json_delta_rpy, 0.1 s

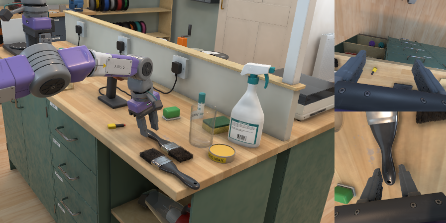R 697 -132 32, 25 2 -97, -97 -7 -25, 35. L 427 48 253, 0 0 -100, 0 100 0, 94. Camera 70 -953 539, 60 70 -39, 78 -63 6

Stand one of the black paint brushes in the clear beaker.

{"right": {"position": {"x": 1.9, "y": -0.1, "z": -3.4}, "rotation": {"roll": 0.0, "pitch": 0.0, "yaw": -2.0}}}
